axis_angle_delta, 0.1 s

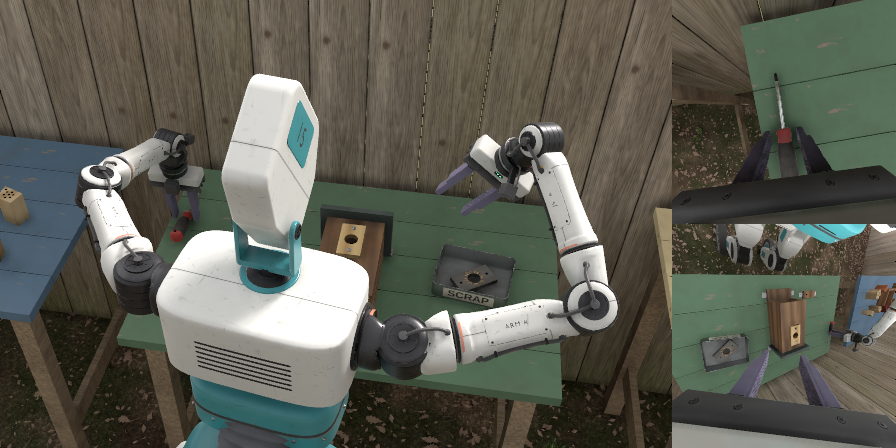R 445 -248 392, 18 54 -82, 6 83 56, 56. L 592 455 26, 12 1 -99, 10 -100 0, 46. Base. Camera -804 -384 1489, 69 21 -69, 30 -95 0

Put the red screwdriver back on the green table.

right position: 0.0 0.0 0.0
left position: 0.0 0.0 2.2; rotation: -0.20 0.92 0.33 0.2
base: 0.0 0.0 0.0
